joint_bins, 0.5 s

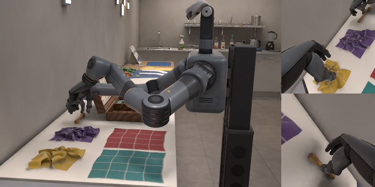R joints 47 25 -36 71 12 -73 27, 742 -211 919, 4 -35 -94, 100 7 1, 42, tips 17 18 123, 26 76 125, 6 76 125, -13 40 67. L joints 36 66 -27 124 61 -76 35, 569 197 1051, -1 -1 -100, -94 34 1, 49, tips 17 -14 124, 27 -80 125, 6 -80 124, -13 -40 66. Torso joints 663. Base. Camera 117 1498 1415, 15 -97 -21, -99 -15 1

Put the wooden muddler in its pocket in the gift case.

123 129 128 124 127 138 128 107 128 128 128 128 127 128 128 128 128 128 128 128 128 128 128 128 128 128 128 132 128 128 128 128 128 128 128 128 128 128 128 128 128 128 128 128
